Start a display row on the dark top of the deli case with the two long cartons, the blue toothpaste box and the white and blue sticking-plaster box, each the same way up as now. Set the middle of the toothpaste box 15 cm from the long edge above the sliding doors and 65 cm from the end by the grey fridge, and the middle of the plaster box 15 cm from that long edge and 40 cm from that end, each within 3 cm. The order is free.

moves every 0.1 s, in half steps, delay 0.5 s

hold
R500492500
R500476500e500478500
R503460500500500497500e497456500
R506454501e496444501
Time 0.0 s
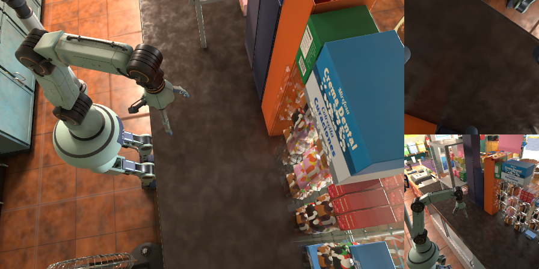C568 R451707357499600500486500599142t500418647i571541647m429541647e369657383

R506470501e499450498
R499486498500500503500e502468499
R494500499
hold
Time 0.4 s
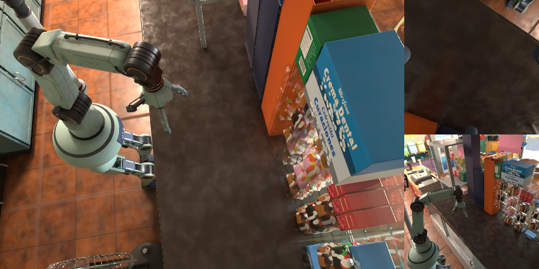C568 R450703357500600500486500599142t500418647i571541647m429541647e369656383

hold
hold
hold
Rt500499499i501501499m499501499
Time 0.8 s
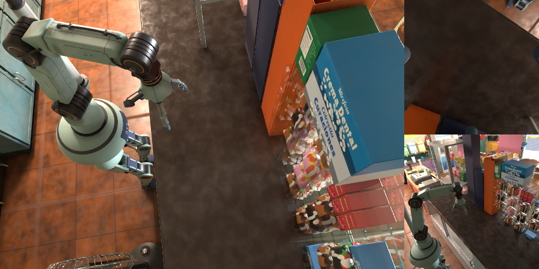C568 R452697357500600500486500599142t500418647i571541647m429541647e368646382

Rt500492496i507504496m493504496
Rt500482489i516509490m484509490
Rt500477484i521512485m479512485
Rt500479484i519511485m481511485
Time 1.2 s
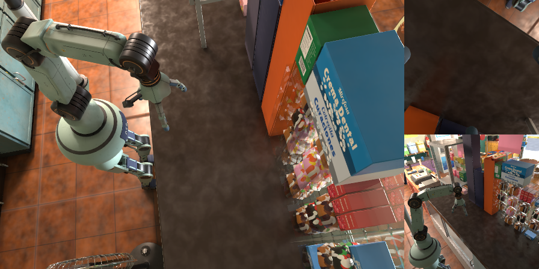C568 R451698357500600500486500599142t500418647i571541647m429541647e368646382

Rt500488490
Rt500496495
hold
hold
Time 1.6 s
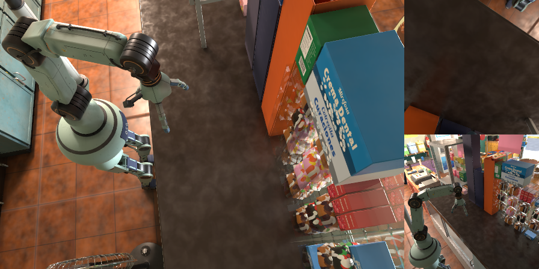C568 R451698357500600500486500599142t500406640i580546641m420546641e368646382

R506500498499506498500t500501501i498499502m502499502
R509498495499512496500t500505504i493496506m507496506
R515498493498520491500t500503503i498499502m502499502
R523496490497530487500t500508506i492495507m508495507
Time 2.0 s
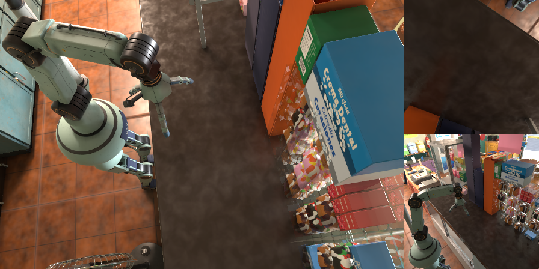C568 R451698357500600500486500599142t500392627i595555629m405555629e368646382

R529494488497538482500t500503504i498499501m502499501
R535492486498546478500t500504504
R541490484500552474500t500503503i500500499m500500499
R542488483502556473500t500505503i498499500m502499500
R544484481505560471500
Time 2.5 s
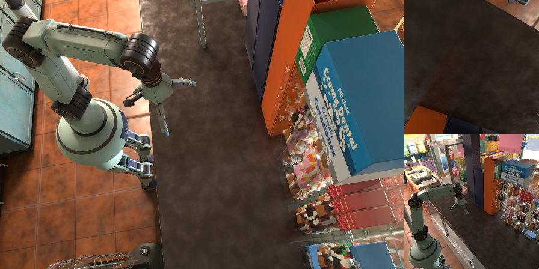C568 R453697356503600499495501600142t500395630i591553632m409553632e368646382

R542480483508558468500t500505504i497498502m503498502
R541476484510556467500i496498503m504498503
R538474483513556465500t500504503i496497504m504498504
R538472483516554465500t500504502i496498504m504498504
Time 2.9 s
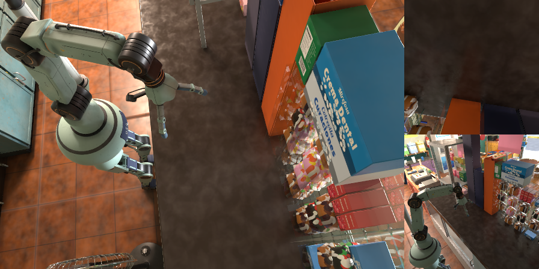C568 R461696353517598494529500596142t500400635i589551634m411551634e367646383

R536470485519554465500t500505503i496498504m504497504
R535466486520552464500i495497504m506497504
R535464486523550462500i494496504m506496504
R532464485525548460500t500503502i494496504m506497504
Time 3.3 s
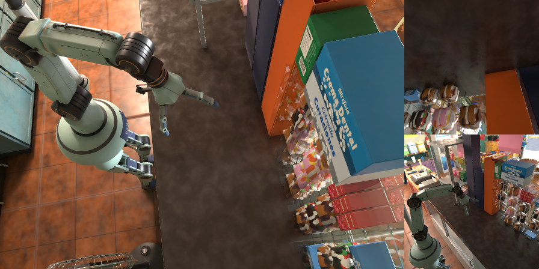C568 R471691348535593488566484574142t500405639i585549636m415549636e366645383

R531462484528546461500i495497504
R529458485529544460500t500503502i496498503m504498503
R529456485532542460500t500503501i496498502m504498502
R526454488534538459500t500503502m503498502
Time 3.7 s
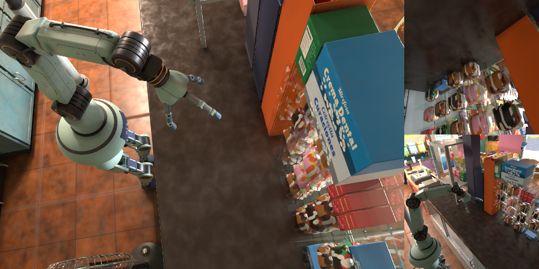C568 R481683344555582481582453533142t500411642i580546641m420546641e364645384

R526454488535536457500t500502500i494496503m505497502
R526452488538534458500t500506502i488493505m511493504
R526450488540532457500t500501501i501500500m499500500
R523450487540530457500m497502499
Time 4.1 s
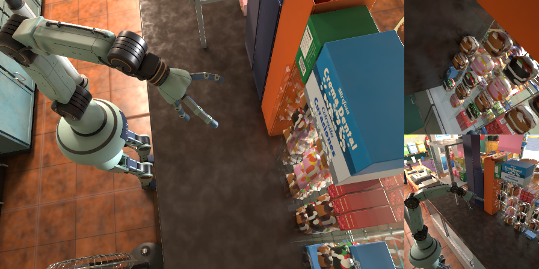C568 R487676341568569476571430497142t500413644i575543645m425544644e362645384

R521448488541526455500
R520448490543524454500
R518448491543522454500
R518446491544518453500i500501500
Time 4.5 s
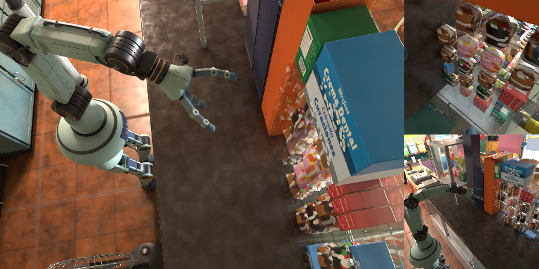C568 R494665338580553472541418459142t500417645i569539648m431540647e362645384

R518446491546514454500
R515446491546510454500
R514444492547508453500
R514444492547504453500
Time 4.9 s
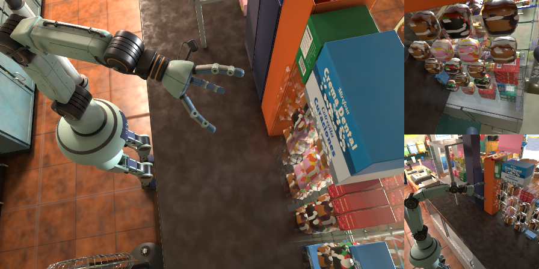C568 R499653336588535468503429429142t500417646i572541646m428542646e362645384

R512444493546502452500
R511446491546500452500
R511446494547496453500
R509448495546492454500
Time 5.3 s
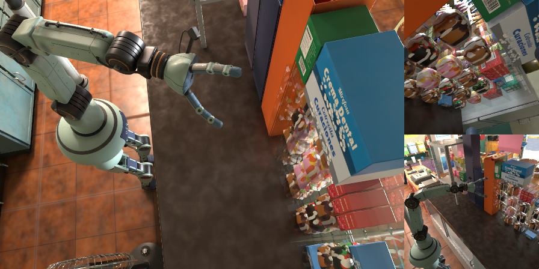C568 R503639333593512466472467410142t500417646i572542646m428542646e363645383

R508448497544488453500
R505450496544484453500
R504450495546482454500
R502454496541482458500
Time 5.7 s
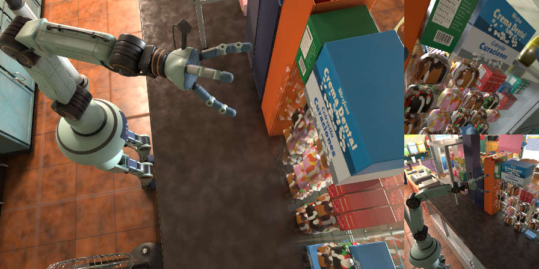C568 R506627332594494466466508406142t500417646i572542646m428542646e366645383

R502462499536482462500
R499468498528482468500
R499476498522486476500
R497482500517490482500
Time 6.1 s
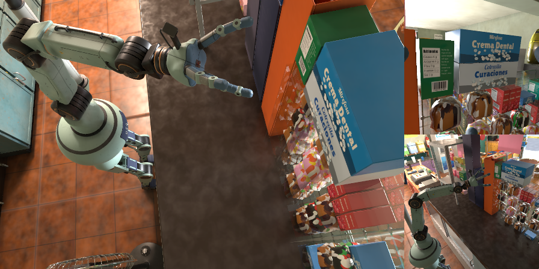C568 R507615331591473467483549414142t500417646i572542646m428542646e369646381

R498488501509494488500
R500494500504496495500
hold
hold
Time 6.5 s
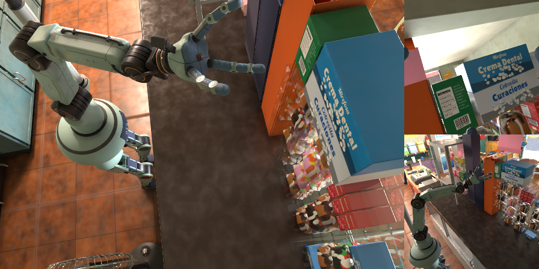C568 R507606330585457470511572431142t500417646i572542646m428542646e373647380

hold
R511504494
R523506487
R540512479502502499500
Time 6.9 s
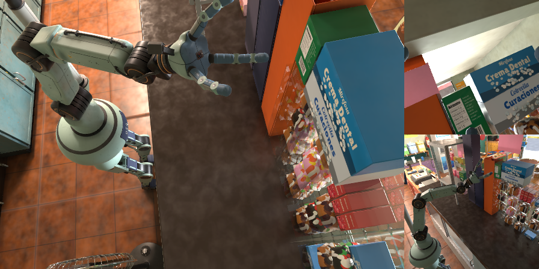C568 R507603330583452471522576439142t500417646i572542646m428542646e374648379

R549514475
R552514472
R549512475
R538508483
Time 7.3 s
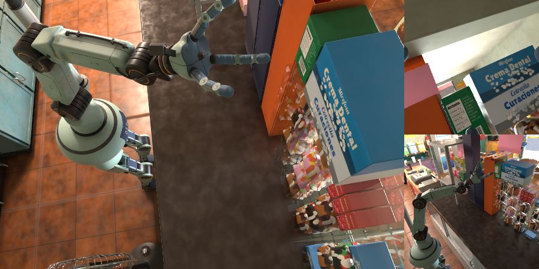C568 R509603329583452471522576439142t500417646i572542646m428542646e377649378

R528504491
R522500496
R520500497
R514500495
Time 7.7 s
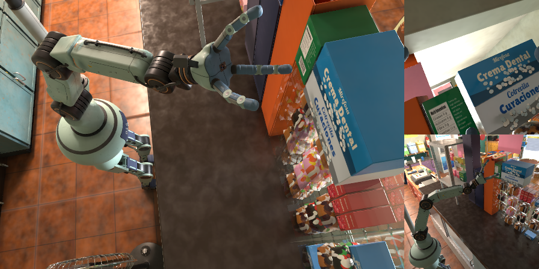C568 R520606323582452470522576439142t500417646i572542646m428542646e389654373

R507502492
R503500488499502498500
R503500485
R502500483500502500500
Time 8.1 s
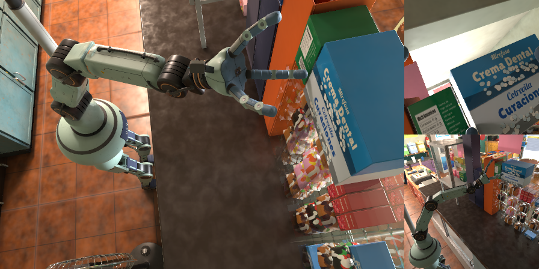C568 R525607322582452470522576439142t500417646i572542646m428542646e394657371

R501496484
R497488492500502500500m503501501
R492478503
R489464506m504501502
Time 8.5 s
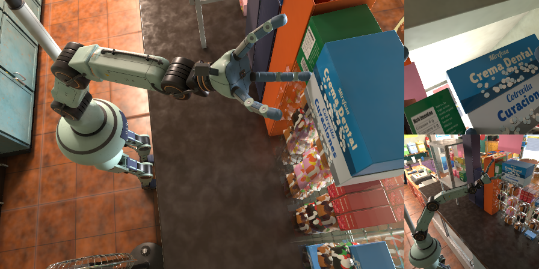C568 R527607320582451469522576439142t500417646i572542646m426541645e396659370

R492460503m503500501
R496464501m500499500
R498474501
R498484501
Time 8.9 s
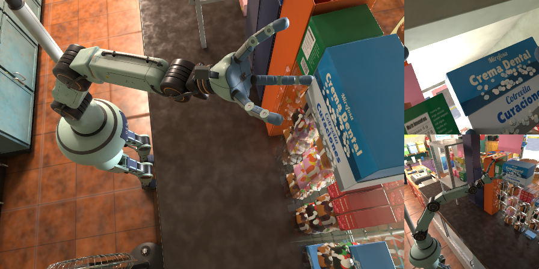C568 R527605318582452468521576439142t500417646i572542646m426542645e397660369

hold
Rm505496503
hold
Rm506495504
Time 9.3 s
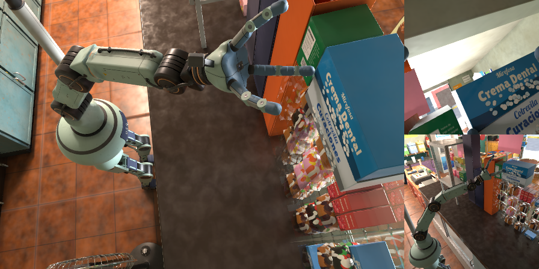C568 R525597319582452468521576439142t500417646i572542646m426544645e399661368

Rm507494504
hold
Rm507494503
Rm507495503
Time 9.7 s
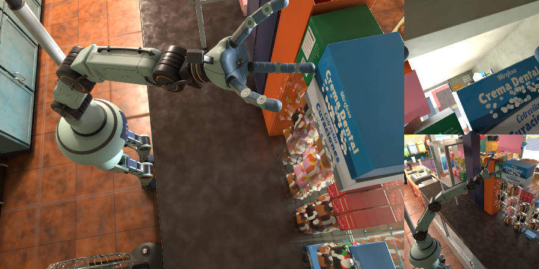C568 R525596319582452468521576438142t500417646i572542646m424544644e399661368

hold
Rm505496502
hold
hold
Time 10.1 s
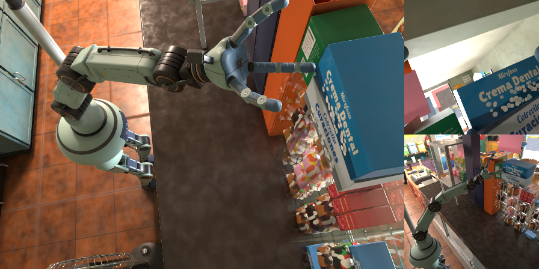C568 R525596319582452468521576438142t500417646i572542646m426543646e399661368

hold
hold
hold
hold
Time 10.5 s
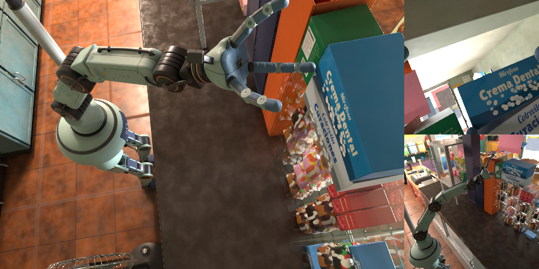C568 R525596319582452468521576438142t500417646i572542646m429541646e399661368

Rm503497502
hold
hold
Rm503496502
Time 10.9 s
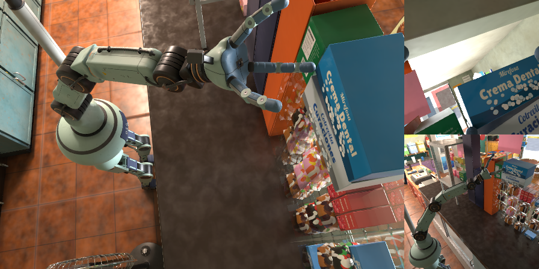C568 R525596319582452468521576438142t500417646i572542646m429541646e399661368

hold
hold
hold
hold
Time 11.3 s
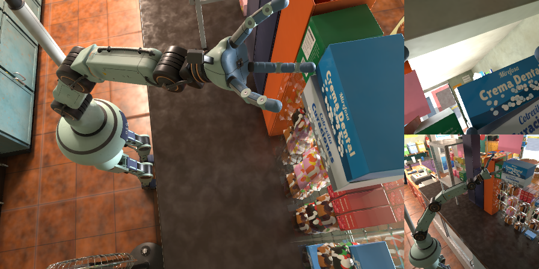C568 R525596319582452468521576438142t500417646i572542646m428542646e399661368

Rm505496502
hold
hold
Rm505497501
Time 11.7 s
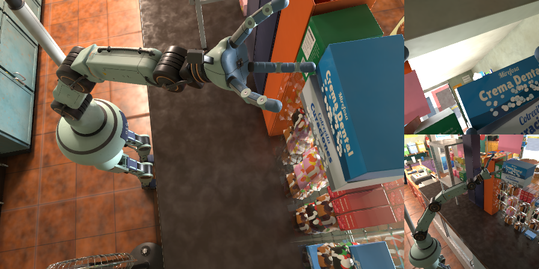C568 R525596319582452468521576438142t500417646i572542646m427542646e399661368

Rm504497501
hold
hold
hold
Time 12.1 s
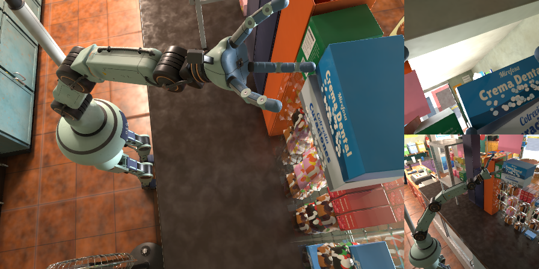C568 R525596319582452468521576438142t500417646i572542646m428541646e399661368

hold
hold
Rm503497502
hold
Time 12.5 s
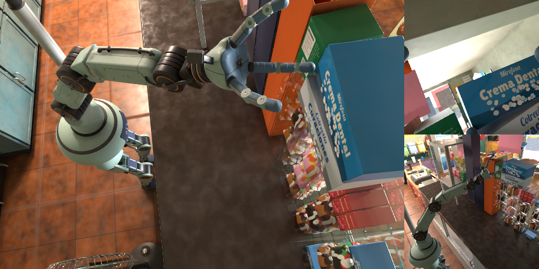C568 R525596319582452468521576438142t500417646i572542646m429541646e399661368

hold
hold
hold
hold
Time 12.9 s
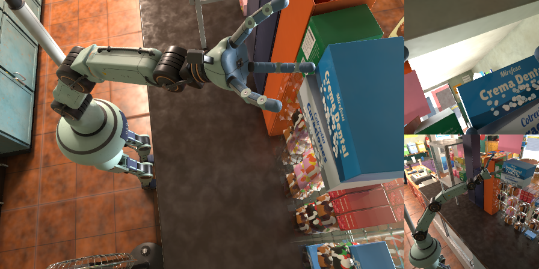C568 R525596319582452468521576438142t500417646i572542646m428541646e399661368

Rm505496503
hold
hold
hold
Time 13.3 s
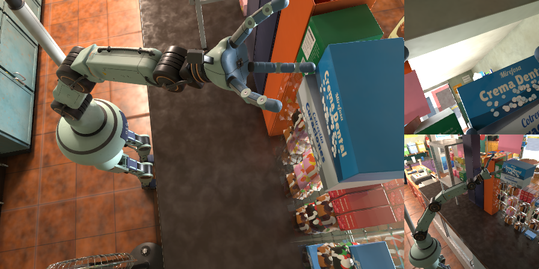C568 R525596319582452468521576438142t500417646i572542646m427542645e399661368

hold
hold
hold
hold
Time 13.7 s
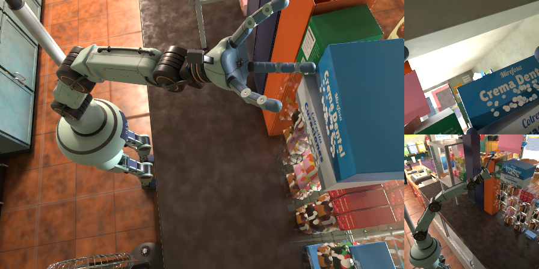C568 R525596319582452468521576438142t500417646i572542646m428542646e399661368

hold
hold
hold
R495498496
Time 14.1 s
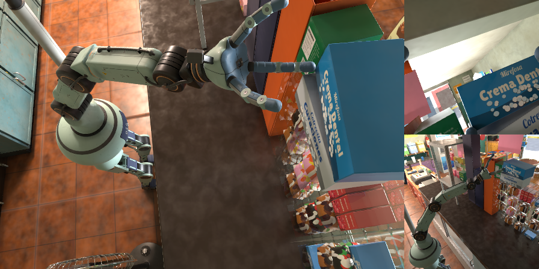C568 R525596319582452468521576438142t500417646i572542646m428541646e399661368

R492498493m505497502
R487498490499502498500
R484500489499504498500
R482498486
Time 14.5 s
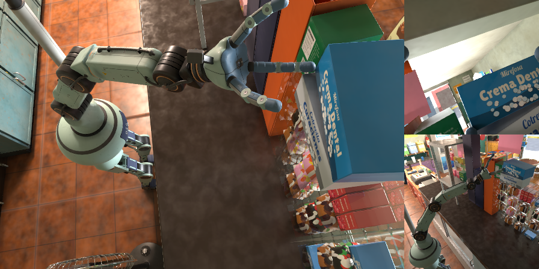C568 R525596319582452468521576438142t500417646i572542646m428541646e399661368

R481500485502504499500
R478500482
R478500482500504500500
R480500480500506500500m504497501
